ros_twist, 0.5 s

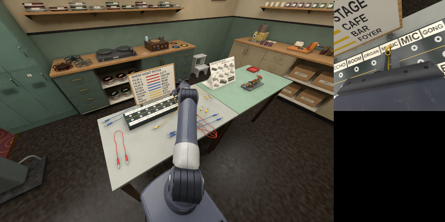R 720 -417 104, 63 -6 -78, -11 -99 -1, 13. Base. Head -31 45. Camera 11 110 762, 60 -37 -71, -52 -85 0

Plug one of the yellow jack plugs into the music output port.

twist: {linear: {x: 0.003, y: 0.006, z: -0.001}, angular: {x: 0.00, y: 0.01, z: 0.43}}
gripper: {position: 0.000}
cmd_vel: {linear: {x: 0.000, y: 0.000}, angular: {z: 0.000}}
head: {pan: 0.00, tilt: 0.00}
